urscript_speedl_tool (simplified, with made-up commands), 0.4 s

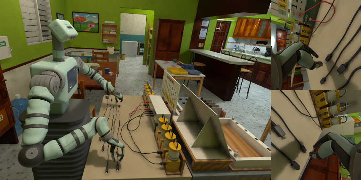R -52 619 585, 3 91 -42, 100 0 7, 9, tips 12 24 105, 13 54 105, 5 36 63. L -109 621 1250, -2 91 42, -100 0 -6, 8, tips 12 -24 105, 13 -55 105, 5 -37 62. Base. Camera 676, 2 37 93, 100 -6 0

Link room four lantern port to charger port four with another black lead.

right: speedl(in_tool([0.004, 0.001, 0.009, 0.00, 0.00, 0.00]), a=5)
right: rq_move(229)
right: set_thumb([0.000, 0.000, 0.000])
right: set_index([0.000, 0.000, 0.000])
right: set_middle([0.000, 0.000, 0.000])
left: speedl(in_tool([0.007, -0.002, 0.005, -0.01, 0.00, -0.01]), a=5)
left: rq_move(227)
left: set_thumb([0.000, 0.000, 0.000])
left: set_index([0.000, 0.000, 0.000])
left: set_middle([0.000, 0.000, 0.000])
set_base([0.000, 0.000, 0.000])
